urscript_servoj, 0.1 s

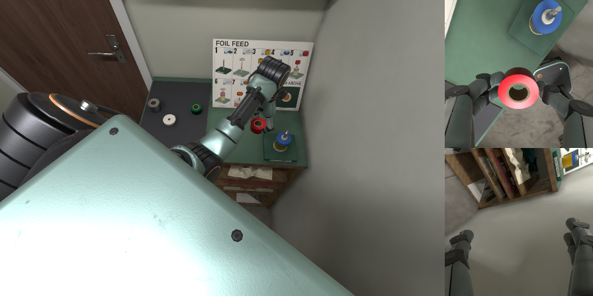R joints -56 5 91 -42 29 45, 165 -185 27, 77 36 -52, 57 -2 82, 126, tips 0 -75 146, 12 74 147, -12 74 147. L joints 23 -3 86 -3 -110 66, 533 216 189, 0 0 -100, -41 -91 0, 44, tips 0 32 146, 12 -28 146, -12 -32 146. Torso joints 929. Base. Head 39 61. Camera 102 41 822, 37 30 -88, 63 -78 0
servoj([-0.9723, 0.0920, 1.5955, -0.7417, 0.5038, 0.7926]) # right
rq_move(0) # right
set_thumb([0.000, -0.075, 0.146]) # right
set_index([0.012, 0.074, 0.147]) # right
set_middle([-0.012, 0.074, 0.147]) # right
servoj([0.4098, -0.0582, 1.5037, -0.0578, -1.9162, 1.1538]) # left
rq_move(165) # left
set_thumb([0.000, 0.032, 0.146]) # left
set_index([0.012, -0.028, 0.146]) # left
set_middle([-0.012, -0.032, 0.146]) # left
set_torso([0.929])
set_base([0.000, 0.000, 0.0000])
set_head([0.6803, 1.0704])

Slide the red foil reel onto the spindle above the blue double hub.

servoj([0.4943, -0.1593, 1.3642, -0.1486, -1.8575, 1.1775]) # left
rq_move(195) # left
set_thumb([0.000, 0.017, 0.142]) # left
set_index([0.012, -0.018, 0.144]) # left
set_middle([-0.012, -0.020, 0.144]) # left
set_base([0.000, 0.000, -0.0001])
